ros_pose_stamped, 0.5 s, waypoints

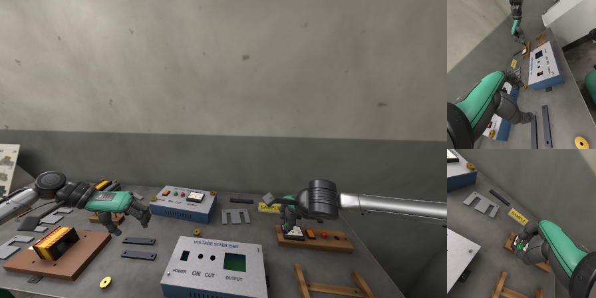R 496 -146 138, 1 -1 -100, 100 0 1, 12, tips 15 35 124, 23 61 125, 6 63 125, -10 42 56, -22 42 51. L 417 327 160, 9 -22 -97, -32 92 -24, 66, tips 15 -6 125, 24 -87 125, 6 -87 125, -10 -40 66, -21 -39 59. Base. Camera 126 11 543, 92 11 -38, 12 -99 -1
right_pose: {position: {x: 0.4959, y: -0.1459, z: 0.1381}, orientation: {x: 0.708, y: 0.706, z: 0.000, w: 0.004}}
right_gripper: {position: 0.0117}
right_thumb: {thumb_x: 0.0153, thumb_y: 0.0352, thumb_z: 0.1243}
right_index: {index_x: 0.0232, index_y: 0.0610, index_z: 0.1254}
right_middle: {middle_x: 0.0056, middle_y: 0.0630, middle_z: 0.1248}
right_ring: {ring_x: -0.0100, ring_y: 0.0418, ring_z: 0.0562}
right_little: {little_x: -0.0219, little_y: 0.0416, little_z: 0.0512}
left_pose: {position: {x: 0.4174, y: 0.3268, z: 0.1603}, orientation: {x: -0.168, y: 0.978, z: -0.119, w: 0.027}}
left_gripper: {position: 0.0662}
left_thumb: {thumb_x: 0.0152, thumb_y: -0.0060, thumb_z: 0.1246}
left_index: {index_x: 0.0237, index_y: -0.0871, index_z: 0.1253}
left_middle: {middle_x: 0.0064, middle_y: -0.0874, middle_z: 0.1252}
left_ring: {ring_x: -0.0099, ring_y: -0.0403, ring_z: 0.0663}
left_little: {little_x: -0.0211, little_y: -0.0391, little_z: 0.0593}
base: {forward: 0.0000, left: 0.0000, turn_left: 0.000}

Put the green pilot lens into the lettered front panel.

right_pose: {position: {x: 0.4604, y: -0.0224, z: 0.1378}, orientation: {x: 0.707, y: 0.707, z: 0.000, w: 0.003}}
right_gripper: {position: 0.0004}
right_thumb: {thumb_x: 0.0171, thumb_y: 0.0505, thumb_z: 0.1193}
right_index: {index_x: 0.0220, index_y: 0.0537, index_z: 0.1232}
right_middle: {middle_x: 0.0055, middle_y: 0.0561, middle_z: 0.1222}
right_ring: {ring_x: -0.0100, ring_y: 0.0428, ring_z: 0.0558}
right_little: {little_x: -0.0212, little_y: 0.0409, little_z: 0.0516}
left_pose: {position: {x: 0.4174, y: 0.3270, z: 0.1602}, orientation: {x: -0.167, y: 0.978, z: -0.119, w: 0.027}}
left_gripper: {position: 0.0665}
left_thumb: {thumb_x: 0.0153, thumb_y: -0.0060, thumb_z: 0.1246}
left_index: {index_x: 0.0236, index_y: -0.0873, index_z: 0.1253}
left_middle: {middle_x: 0.0064, middle_y: -0.0875, middle_z: 0.1252}
left_ring: {ring_x: -0.0100, ring_y: -0.0404, ring_z: 0.0660}
left_little: {little_x: -0.0208, little_y: -0.0390, little_z: 0.0594}
base: {forward: 0.0002, left: 0.0001, turn_left: 0.000}
